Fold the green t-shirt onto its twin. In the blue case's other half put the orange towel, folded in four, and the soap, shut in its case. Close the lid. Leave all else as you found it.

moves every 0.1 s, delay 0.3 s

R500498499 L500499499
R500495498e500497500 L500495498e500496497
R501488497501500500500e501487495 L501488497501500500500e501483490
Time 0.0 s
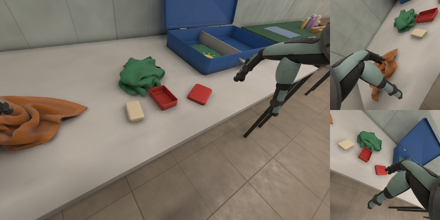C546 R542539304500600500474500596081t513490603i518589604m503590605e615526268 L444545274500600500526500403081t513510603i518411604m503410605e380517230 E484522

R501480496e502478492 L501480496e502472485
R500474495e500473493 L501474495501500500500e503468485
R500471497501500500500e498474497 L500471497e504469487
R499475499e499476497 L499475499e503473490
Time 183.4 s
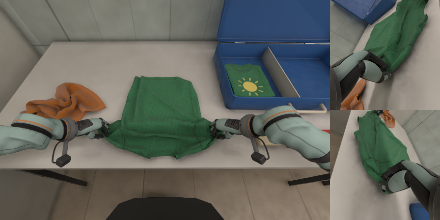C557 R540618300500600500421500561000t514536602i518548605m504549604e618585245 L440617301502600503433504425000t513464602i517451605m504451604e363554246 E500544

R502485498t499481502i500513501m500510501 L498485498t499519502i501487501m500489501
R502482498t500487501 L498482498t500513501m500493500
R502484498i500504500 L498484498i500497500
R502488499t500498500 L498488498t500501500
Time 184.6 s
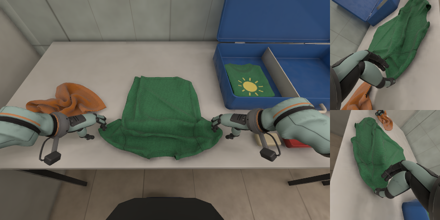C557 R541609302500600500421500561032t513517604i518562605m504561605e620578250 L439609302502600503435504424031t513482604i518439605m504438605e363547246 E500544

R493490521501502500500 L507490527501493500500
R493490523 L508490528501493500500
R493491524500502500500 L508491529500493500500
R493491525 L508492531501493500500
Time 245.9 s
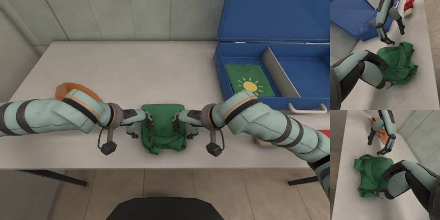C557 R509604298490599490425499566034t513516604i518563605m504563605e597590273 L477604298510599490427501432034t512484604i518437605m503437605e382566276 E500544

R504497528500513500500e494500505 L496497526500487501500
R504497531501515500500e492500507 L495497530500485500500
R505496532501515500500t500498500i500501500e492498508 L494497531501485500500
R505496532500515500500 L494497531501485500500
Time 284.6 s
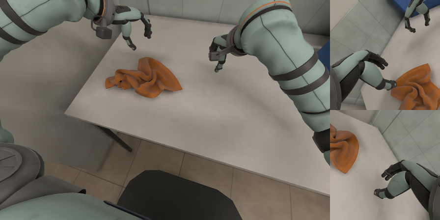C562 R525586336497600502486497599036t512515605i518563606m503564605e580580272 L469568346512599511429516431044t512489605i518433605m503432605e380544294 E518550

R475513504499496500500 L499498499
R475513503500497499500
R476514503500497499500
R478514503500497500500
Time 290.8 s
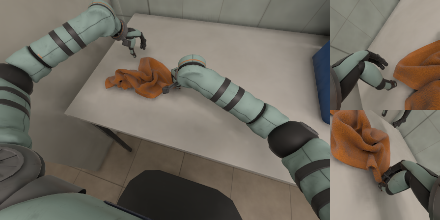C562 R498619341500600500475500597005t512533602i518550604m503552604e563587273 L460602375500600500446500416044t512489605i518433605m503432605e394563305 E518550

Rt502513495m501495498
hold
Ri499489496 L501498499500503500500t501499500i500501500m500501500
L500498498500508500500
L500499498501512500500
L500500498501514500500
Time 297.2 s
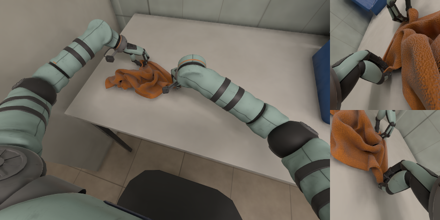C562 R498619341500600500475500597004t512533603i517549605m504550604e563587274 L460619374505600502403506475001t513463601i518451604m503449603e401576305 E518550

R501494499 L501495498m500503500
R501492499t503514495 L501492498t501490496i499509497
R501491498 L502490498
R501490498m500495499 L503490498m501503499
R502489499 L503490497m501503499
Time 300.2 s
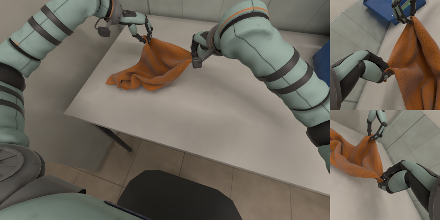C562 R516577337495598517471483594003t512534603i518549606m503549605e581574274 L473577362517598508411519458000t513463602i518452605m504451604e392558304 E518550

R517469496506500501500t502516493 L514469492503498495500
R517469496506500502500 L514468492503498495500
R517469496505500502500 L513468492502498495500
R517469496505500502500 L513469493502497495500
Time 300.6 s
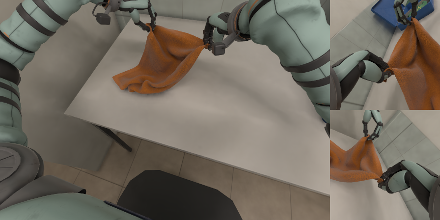C562 R523566337493597524471475592003t512534603i518550606m503549605e587569273 L479566360523597512414526455000t513463602i518452605m504451604e392554306 E518550

R517471496506500502500 L513471493503497495500
R516472496506500502500 L514472493503498495500
R515471496506500502500 L514471494503498495500
R516470497506500502500 L513470494504498494500
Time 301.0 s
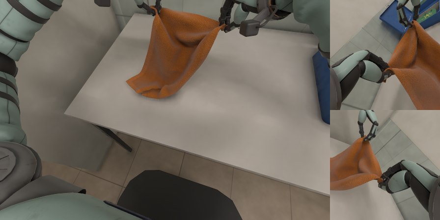C562 R530553336490594532472467590003t512534603i518550606m503549605e592564272 L485553357529594516418533453000t513463602i518452605m504451604e394549308 E518550

R517470497506500502500 L514469493504498494500
R518468496507500502500 L515468493504498494500
R519466495508500502500 L516466493504498493500
R520466496508500502500i499485494e505495497 L517465492505498493500
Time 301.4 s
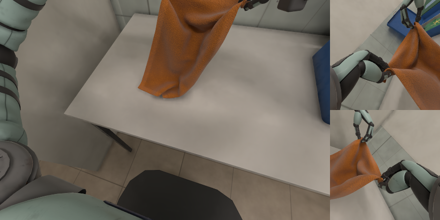C562 R537540335487591540473458587002t512535603i518550606m503549605e597559270 L491540355536591522423542453000t513463602i518452605m504451604e398545310 E518550

R520465496509500502500 L517465492505498493500
R519465496509500503500 L517465493505498492500e518494509
R518466496508500503500t502515494 L516466493505498492500e520495509
R518467496508500502500 L515467493505498493500
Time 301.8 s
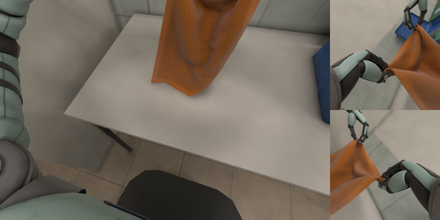C562 R545525335484585550474447581002t513535603i519550606m503549605e600555268 L498525353544585529429553453000t513463602i518452605m504451604e404540314 E518550

R517469496508500502500 L515468493505498493500
R516470496508500502500 L514470493505498493500
R515472496507501502500 L512473493505498494500
R513476497506501502500 L511476494504498495500
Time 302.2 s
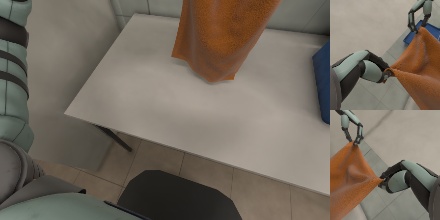C562 R553511334481577560476436574002t513535603i519550606m503549605e602551267 L505510351552577537437563455000t513463602i518452605m504451604e411536317 E518550

R510480498505500502500e497499503 L509479495503499495500
R509483498505500502500 L508483496503499496500
R505487498 L505487497502499497500
R503491498502500500500 L503492497
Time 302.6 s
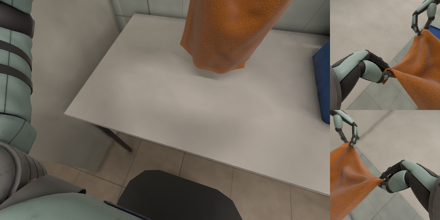C562 R560499333479570568479429567000t513536603i519550606m504544602e603548267 L511499349557570543444571458000t513463602i518452605m504451604e417532319 E518550

R501495498 L501495498501500499500
hold
hold
Rm500499500
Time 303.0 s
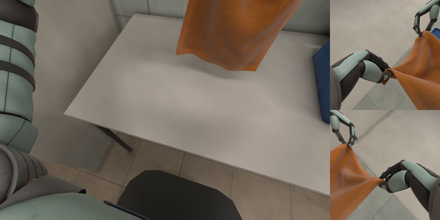C562 R562495333478567571480426564000t513536603i519550606m504543602e603548267 L513495348559567545447574459000t513463602i518452605m504451604e419531319 E518550

hold
L499498498
R498499498 L498498498
hold
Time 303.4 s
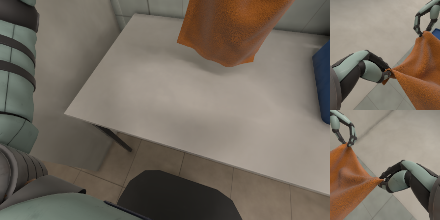C562 R562495333478567571480426564000t513536603i519550606m504543602e603548267 L514495348559567545447574459000t513463602i518452605m504451604e419531319 E518550

hold
hold
E494496
E474482
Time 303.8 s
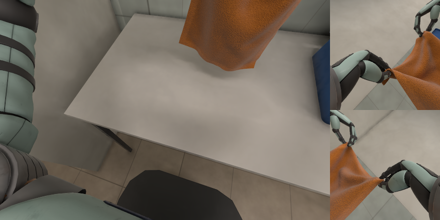C562 R562495333478567571480426564000t513536603i519550606m504543603e603548267 L513495348559567545447574459000t513463602i518452605m504451604e419531319 E518550

E446464
E426451
E426451
E448465
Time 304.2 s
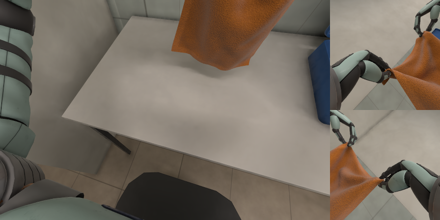C558 R552496338471567568474426562000t513536603i519550606m504543603e599549276 L502496348555567550451574455000t513463602i518452605m504451604e411532310 E513546

hold
hold
hold
hold
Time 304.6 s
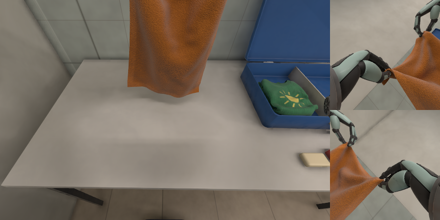C549 R524499346455567559460426554000t513536603i519550606m504543603e584552297 L473499344541567562463574444000t513463602i518452605m504451604e394535285 E498537

hold
hold
hold
hold
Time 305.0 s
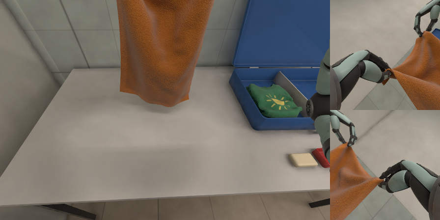C548 R521499346454567558459426553000t513536603i519550606m504543603e583552299 L471499343540567563465574443000t513463602i518452605m504451604e393536283 E497536

hold
hold
hold
hold
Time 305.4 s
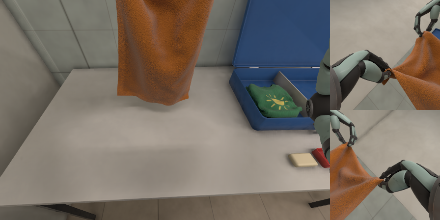C548 R521500346454567558459426553000t513536603i519550606m504543603e583552299 L471499343540567563465574443000t513463602i518452605m504451604e393536283 E497536

hold
hold
hold
hold
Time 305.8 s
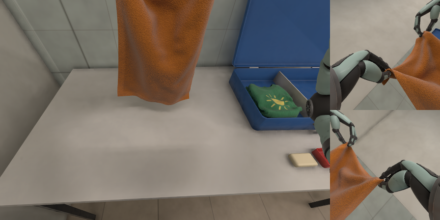C548 R521500346454567558459426553000t513536603i519550606m504543603e583552299 L471499343540567563465574443000t513463602i518452605m504451604e393536283 E497536

hold
hold
hold
hold
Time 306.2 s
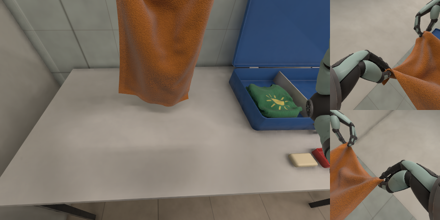C548 R521500346454567558459426553000t513536603i519550606m504543603e583552299 L471499343540567563465574443000t513463602i518452605m504451604e393536283 E497536

hold
hold
hold
hold
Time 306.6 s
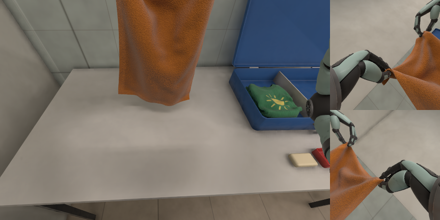C548 R521500346454567558459426553000t513536603i519550606m504543603e583552299 L471499343540567563465574443000t513463602i518452605m504451604e393536283 E497536

hold
R502500504 L501500504
R503501509t502518492i497482493m500498500 L502502509500499500500t502484492i498513494m500506497
R504503514501501500500t502519491i497482492m500498499 L503504514t502483492i498514494
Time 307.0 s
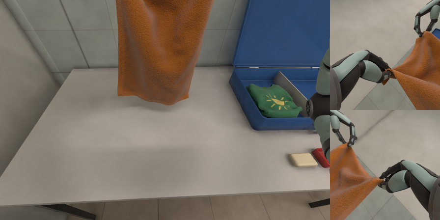C548 R521500346454567558459426553000t513536603i519550606m504543603e583552299 L471499343540567563465574443000t513463602i518452605m504451604e393536283 E497536

R505504517501502500500i498481492 L504504517501499501500
R506505519t505520491m500498499 L504505519501498501500
R507505521500502499500 L504506520500498500500t503483492
R507506523 L504506522500498500500
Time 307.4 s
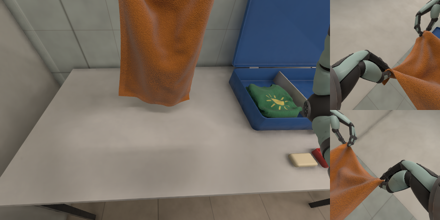C548 R523501351455567559459426553000t510536603i514550606m503542602e582554299 L472501349539567563465574443000t512463602i516453605m504451604e396537285 E497536

R507506524501502500500i503480492 L504506524
R508507525501502500500 L505507525501498500500m500507497
R507507525501502500500e490504503 L505507526
R507506525501502500500t505520490e489502504 L505507525501498501500
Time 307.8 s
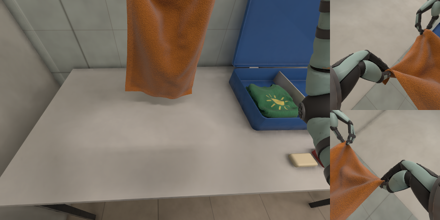C548 R526504362457567560460426554000t510537603i514550606m503542602e580556299 L473504359536567564466574442000t512463602i516453605m504451604e401539289 E497536

R507506525500502499500e491500503 L505507524501498501500
R507506524500502499500 L504506524501498500500
R507505522501502500500 L504505522501498500500
R506505519501502500500 L504505520500498500500
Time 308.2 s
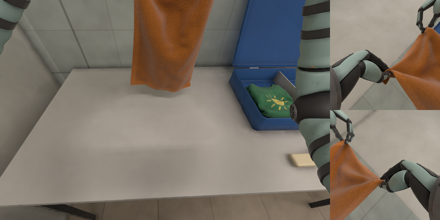C548 R529508374458567562461426554000t511537603i516550606m503542603e576556300 L475508371534567566467574442000t512463602i516452605m503451604e408541292 E497536

R505504517501502500500 L503504517500498500500
R504503515501502499500 L502503514
R503502512 L502502511501499500500
R502501507500501500500 L501501507
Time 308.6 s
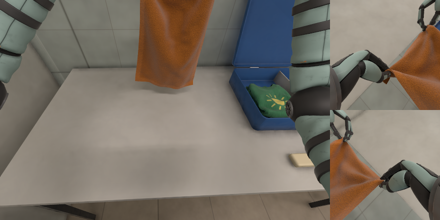C549 R532511384460567563462426555000t511537603i516550606m503542603e574555301 L477511382532567566468574441000t512463602i516452605m503451604e414540294 E497536

R501500504 L501500504
L500499501
hold
hold
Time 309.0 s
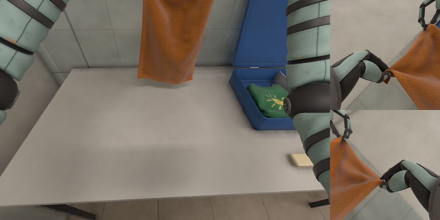C549 R534513390461567564462426555000t511537603i516550606m503542603e573553302 L478513387532567567469574441000t512463602i516452605m503451604e418540295 E497536

hold
hold
hold
hold
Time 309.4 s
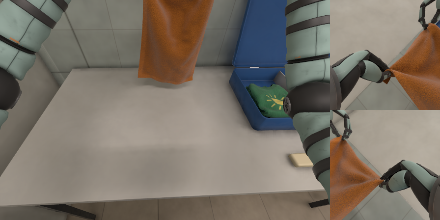C549 R534513390462567564463426555000t511537603i516550606m503542603e573553302 L478513387532567567469574441000t512463602i516452605m503451604e418540295 E497536

R500501498 L500502498
R500504498 L500507498499500500500
R500506498499500500500 L500510498
R499508498498500500500 L500511497499500500500
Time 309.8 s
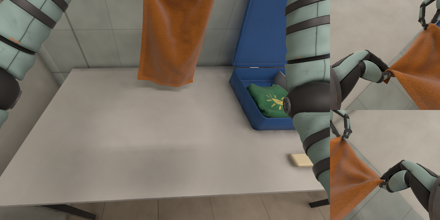C549 R534513390462567564463426555000t511537603i516550606m503542603e573554302 L478514387531567567469574441000t512463602i516452605m503451604e418541295 E497536

R499509498 L499513497498500500500
R499510497499499499500 L499514498
R500511497498499499500 L499515498499501501500
R500511498 L500515497498501501500
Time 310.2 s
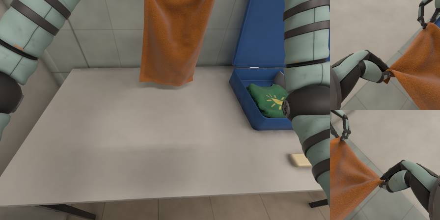C549 R534517390462568563463427557000t511537603i516550606m503542603e573557301 L478519387531568566469573439000t512463602i516452605m503451604e416544295 E497536

R500511497498500500500 L500514497498500500500
R499511497498500499500 L499514497498500500500
R499510497498500499500 L499513497498500500500
R500509497498500500500 L500512496498500500500
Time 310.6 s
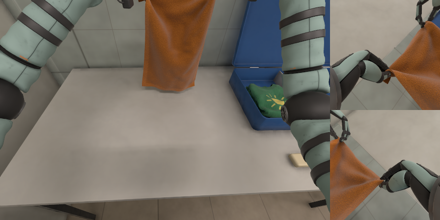C549 R534523390462570560462429559000t511536603i516550606m503542603e574560300 L478527387531570564468571438000t512463602i516452605m503451604e415548295 E497536

R500508495498500500500 L500510495498500501500
R500508493498499499500 L500509494498500501500
R500508491498499499500 L500508491498500500500
R500507489498500499500 L500508489498500501500
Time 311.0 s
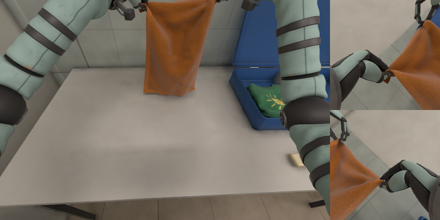C549 R534528389462572558461431561000t511536603i516550606m503542603e576563299 L478533386531572562467569435000t512463602i516452605m503451604e414551294 E497536

R500507487 L500507487498500501500
R500507485498500499500 L501507486498500501500
R500507484498500498500 L501507485498501501500
R500507483498500498500 L500507484498501501500
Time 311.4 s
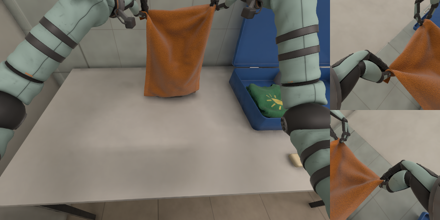C549 R534533384463574556460433562000t511536603i516550606m503542603e578567298 L478537382530574560467567433000t512463602i516452605m503451604e411554293 E497536

R500506482498500499500e504510495 L500506483498500501500
R501507482498500499500 L501507483497500501500
R501508483498499498500 L501507484497500502500
R500508484497499498500 L501507484498500502500
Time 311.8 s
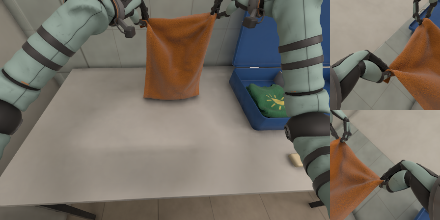C549 R534536378465576554459435564000t511536603i516550606m503542603e581572295 L479541376529576558465565432000t512463602i516452605m503451604e408557292 E497536

R500508484497500498500 L501508484498500501500
R500508484497500498500 L500509485497500501500
R500508484 L500509485497501501500
R500509484498499499500 L500509484497501501500
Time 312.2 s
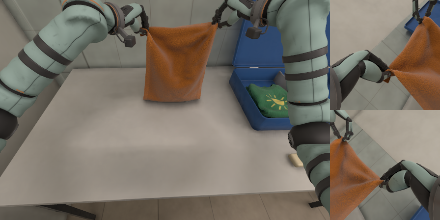C548 R535541371467579552457438566000t511536603i516550606m503542602e585575292 L479545369527579555464561430000t512463602i516452605m503452604e405560290 E497536

R500509484497499498500 L501508484497500502500
R500509483497499498500m501498499 L501509484497500502500
R501509483497499498500 L501510484497501501500
R501510483497499498500e504507494 L500509484497501501500
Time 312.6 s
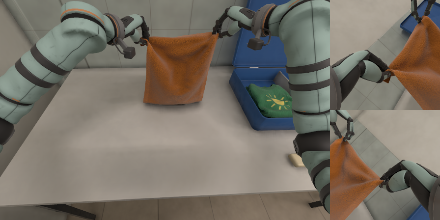C548 R535545365468581549455442568000t511536603i516550606m503542602e589578289 L479550363526582551463558427000t512463602i516452605m503452604e402561289 E497536

R500510483497499498500 L500509483497501502500
R500509483497499498500 L500509483497501502500
R500509483496499498500 L501509484497501502500
R500509483496499498500 L501509484496501502500e495499497
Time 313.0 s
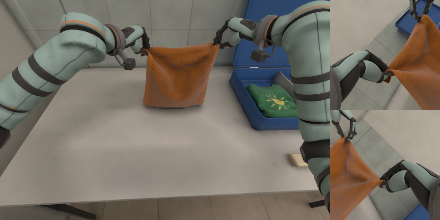C548 R535551357470584544453446570000t511536603i516550606m504541602e592581285 L480556355524585547460553425000t512463602i516452605m503452604e400563287 E497536

R500509483497499498500 L501508483496501501500
R500509483497499498500 L500508483497501501500
R500509482497499498500 L500509483497501502500
R500509482497499498500 L501509483497501502500
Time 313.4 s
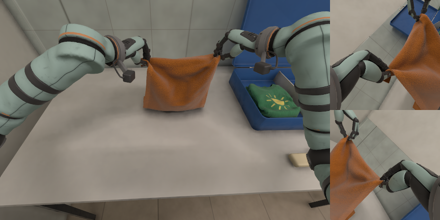C548 R536556349472587540450451572000t511536603i516550606m504541602e596583282 L480560348523588542458548423000t512463602i516452605m503452604e397564286 E497536

R501510481497499498500 L501509481497501502500
R501510479497498497500e507505491 L501510480496501502500
R501510478496498497500 L501510479496501502500i501515493
R500511479496499497500 L501510479496502502500
